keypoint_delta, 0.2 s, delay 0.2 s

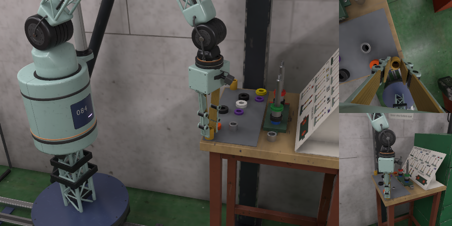R 99 749 1206, 0 100 0, -69 0 -73, 31. Base. Camera 1653, -3 49 87, 100 5 0

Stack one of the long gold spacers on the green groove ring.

R505465502496499495504499503
